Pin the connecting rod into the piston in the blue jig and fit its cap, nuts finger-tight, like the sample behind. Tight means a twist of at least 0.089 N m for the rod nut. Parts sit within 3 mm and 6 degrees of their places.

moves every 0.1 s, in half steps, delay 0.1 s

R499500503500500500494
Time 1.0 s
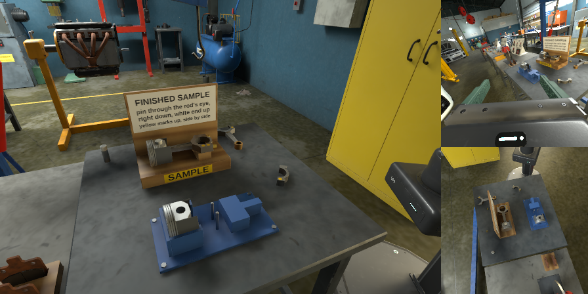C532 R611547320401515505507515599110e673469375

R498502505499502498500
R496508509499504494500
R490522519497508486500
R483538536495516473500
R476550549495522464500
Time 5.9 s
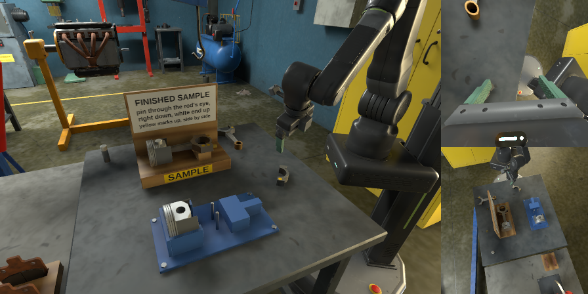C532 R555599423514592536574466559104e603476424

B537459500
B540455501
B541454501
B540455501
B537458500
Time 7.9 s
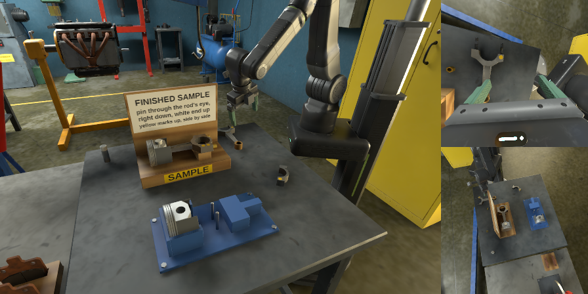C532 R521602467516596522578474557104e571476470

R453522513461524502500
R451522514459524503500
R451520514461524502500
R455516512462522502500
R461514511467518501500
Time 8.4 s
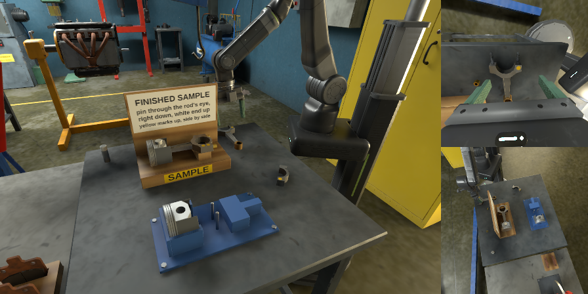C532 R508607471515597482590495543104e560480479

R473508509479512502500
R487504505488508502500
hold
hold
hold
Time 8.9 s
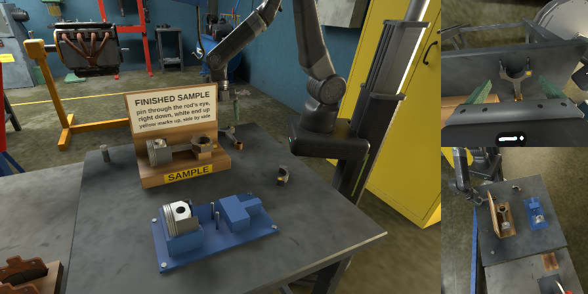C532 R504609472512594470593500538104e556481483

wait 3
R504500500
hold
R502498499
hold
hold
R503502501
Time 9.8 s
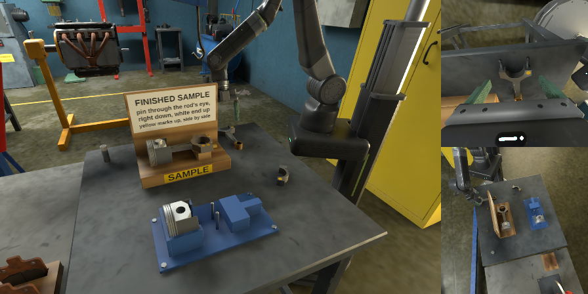C532 R504609472512595470593500538104e556481483

R503506501
R503516501
R504526500
R506532499
R505532497
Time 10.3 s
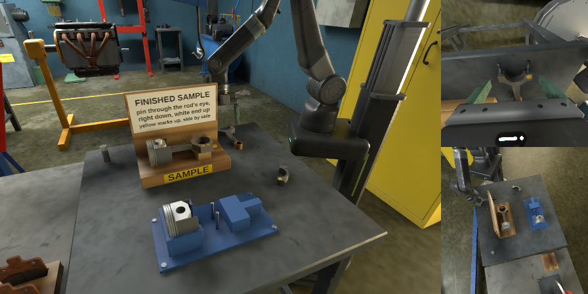C532 R505614471512595470593500538104e552483482

R505526497
R505518497
R504510498
R502504499
hold
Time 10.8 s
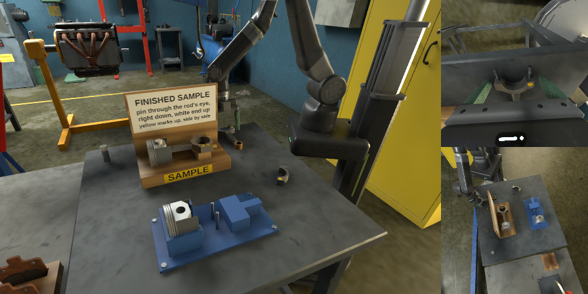C532 R505619471512595470593500538104e549486481

hold
R503498501500500500463
hold
hold
hold
hold
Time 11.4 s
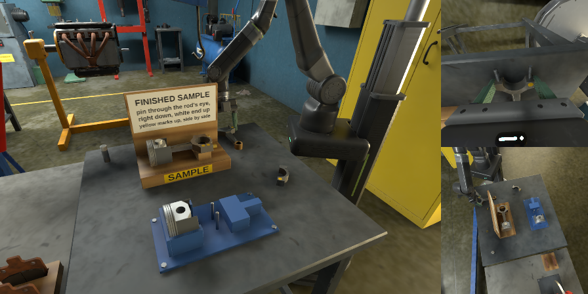C532 R505619471512595470593500538080e549486481

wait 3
R500494500
R502486499
R507472492500504500500
R512460480498508501500
R521458458497518499500
R528464436497528499500
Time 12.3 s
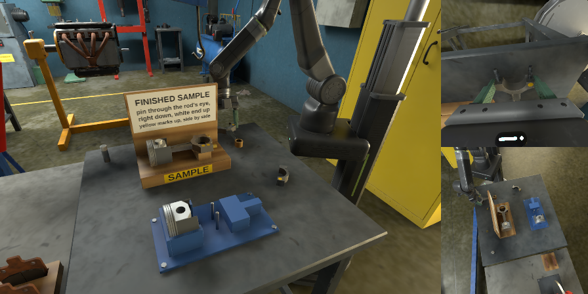C532 R507613467510595470594501533080e557481480

R533470420497534499500
R532474411499536498500
R529476408499538498500
R527476409497538499500
R523478411497536499500
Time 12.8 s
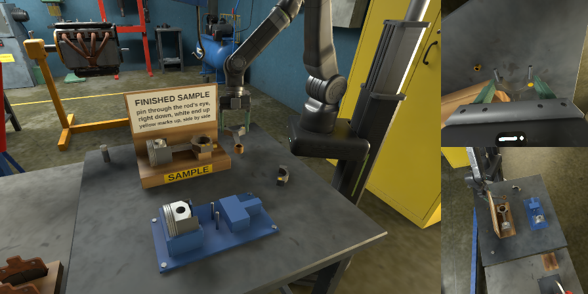C532 R514607444500595468600500499080e571476472

R519480411498536501500
R516482410498536501500
R515482411497534499500
R510484416496534500500
R508486419496534502500
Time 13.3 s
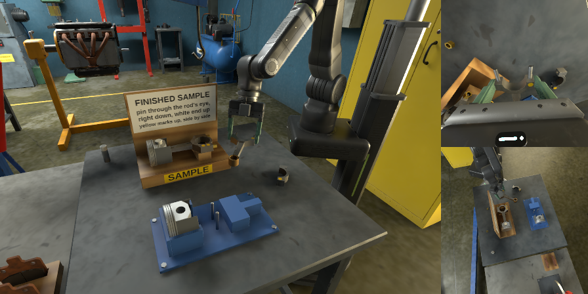C532 R519603419489595470594500465080e579475463

R508486419498532501500
R505488419498532501500
R503488415498534501500
R502490413497536499500
R501492411496536500500
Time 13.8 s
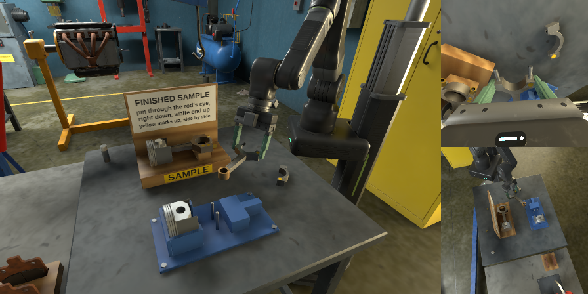C532 R520600396480595476578501437080e581479451

R499492408496536502500
R498492406498538501500
R497494407498538501500
R493496413498534501500
R493496422498530501500
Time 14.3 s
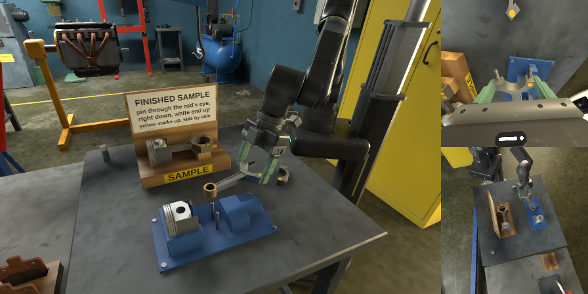C532 R519599370472595484550500414080e580488434

R496496448496522502500
R500496473496512502500
R500494491
hold
R501496502499500503500
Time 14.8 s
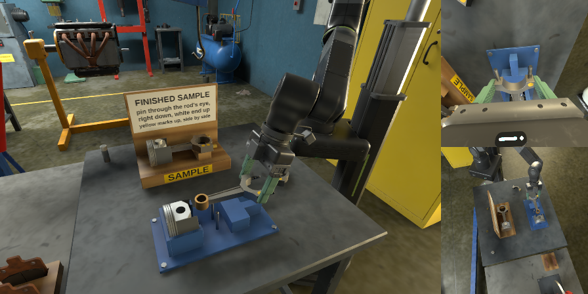C532 R518599360471595488538499407080e580491429

hold
hold
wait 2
R499496503
R497494504
hold
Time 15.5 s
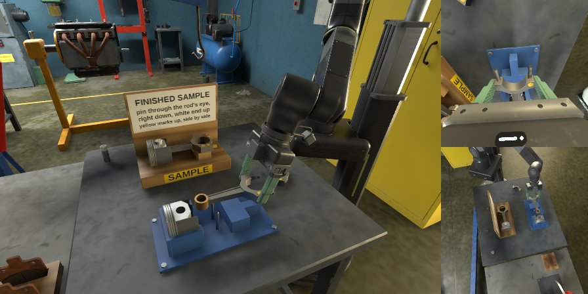C532 R518599360470595488537500407080e580491429

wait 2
R501498502
R501502502
R498508501
R497512499
R496518497499500503500
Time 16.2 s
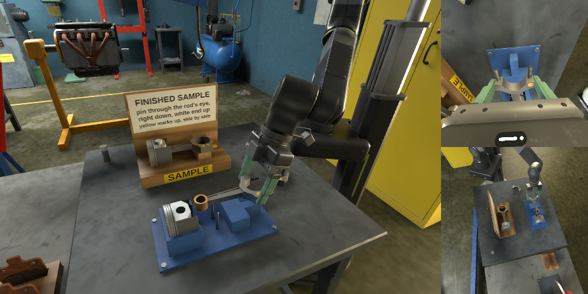C532 R518601360470595488537500407080e579492428

R495522496
R496520497
R496514500
R498508501
R500504500
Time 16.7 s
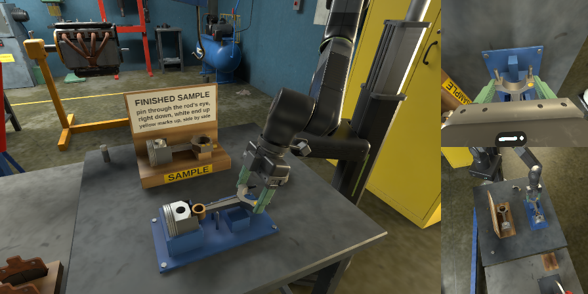C532 R516607359469594488537500407080e578495425

hold
hold
hold
R498496501
R497498499499500503500
R495498498
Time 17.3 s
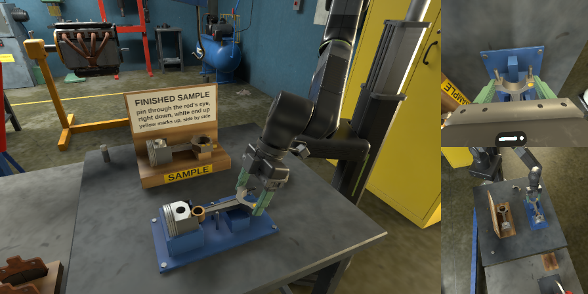C532 R516608358469594487538500407080e577496424

R495498498
R492496497
R490496498
R490496498
R492496497
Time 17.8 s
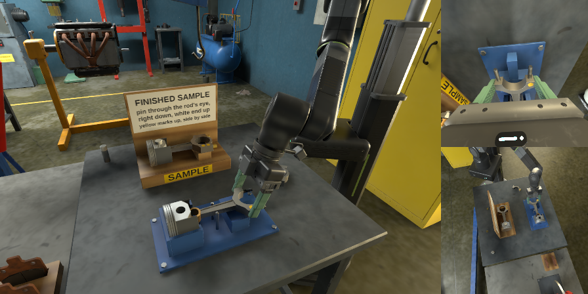C532 R513608357469594487538500407080e576497423

R492496497
R490496498
R490496498
R489496497
R490496498
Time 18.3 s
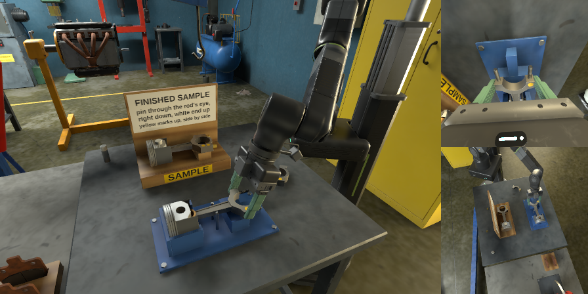C532 R511608356469594487538500407080e574498423

R490496498
R492496497
R492496497
R492496497
R492496497
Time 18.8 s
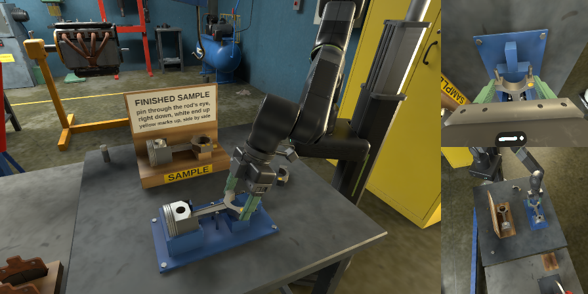C532 R508608355469594487538500407080e573500422

R495496498
hold
hold
R501500502500500500518
hold
hold
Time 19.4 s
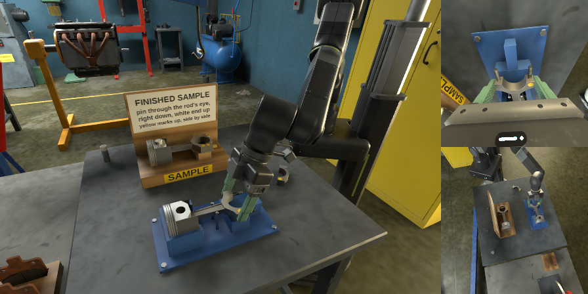C532 R507608355469594488538500407080e572500421

hold
hold
R501498502
R501496502
R501492502
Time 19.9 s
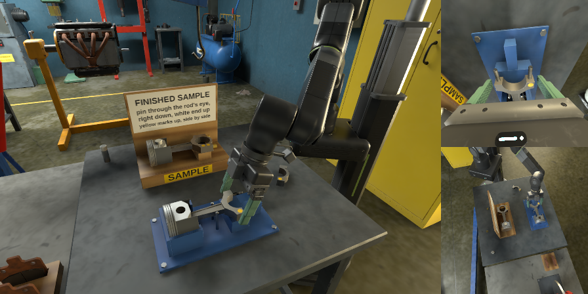C532 R507608355469594487538500407098e573500421

R501486502
R498470505
R494454510500500500460
R481444524497498499460
R466442538497498499460
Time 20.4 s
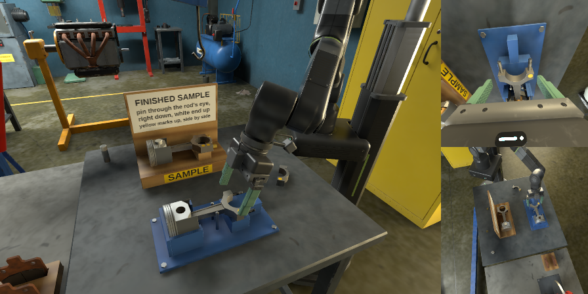C532 R505599357469594486538499408098e573496426

R451444553497498499500
R444444556497496499466
R440444558496496500500
R438446555495498503500
R435446552493498504500
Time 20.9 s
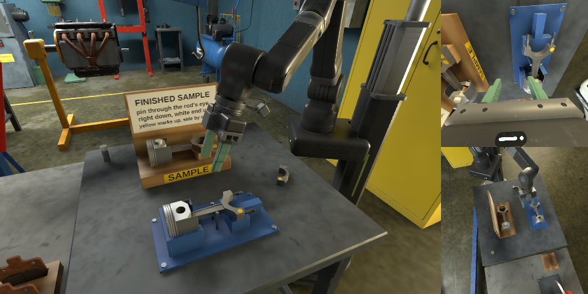C532 R490584372470594482541496409054e569489439

R432446551493496504500
R429446550494496505500
R427448547492496506500
R425448542492496506500
R424450540493496508500
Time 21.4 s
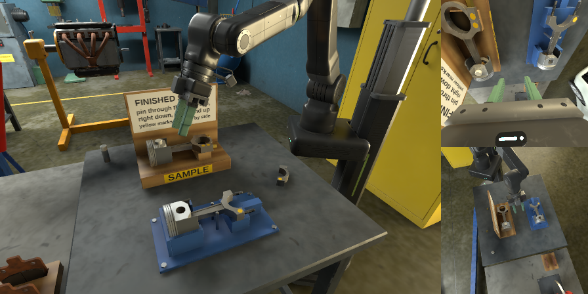C532 R469570384466590474545491411042e563487448

R422452536492494511500
R419452535493494513500
R416454533493494513500
R415456531493494513500
R411460528492492515500
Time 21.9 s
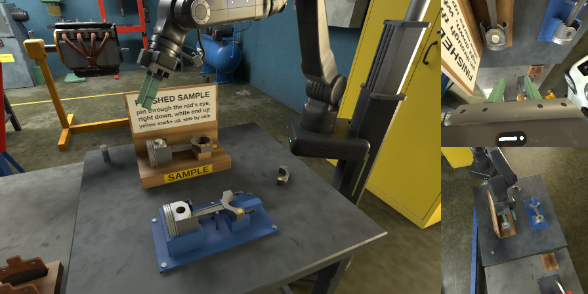C532 R446557393459584466551490414042e553491452

R410466527493492517500
R406472524495492516500
R406478522496490518500
R406490522496490518500
R410502522498490517500
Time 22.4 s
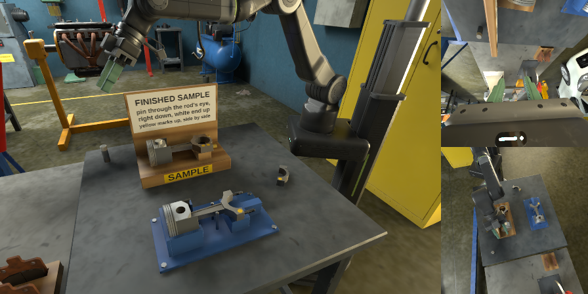C532 R420551400450576458560495420042e538502453

R418520525498490514500
R430536525501490511500
R445554529504488507500
R460570532505488504500
R478582536506486499500
